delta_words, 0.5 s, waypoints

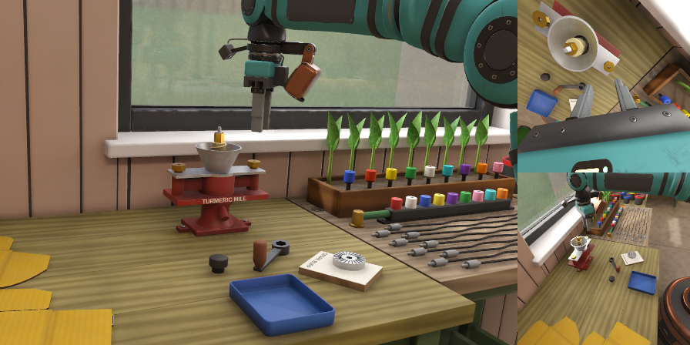R 14 162 1097, 0 100 0, 26 0 97, 40. Camera 372, 2 23 97, 100 -7 0

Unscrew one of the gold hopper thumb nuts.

R left 7 down 77 away 18 cw 12
